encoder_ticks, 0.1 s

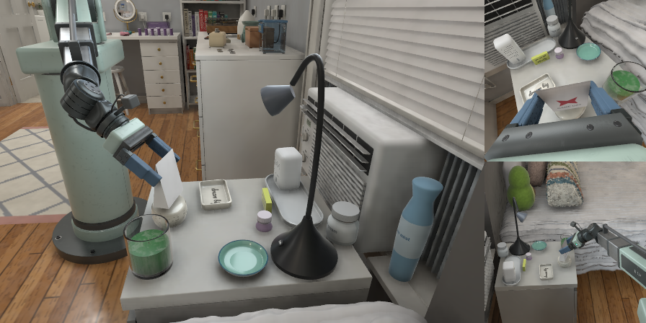R joints 73 75 95 102 51 -52 103, 410 -700 130, 72 -26 -64, -34 -94 -1, 83. Camera 507 -1320 444, 11 89 -44, 99 -11 1
2873,2902,95,102,2624,1455,3224,83

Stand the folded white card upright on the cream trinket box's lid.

2873,2896,96,103,2624,1459,3222,81
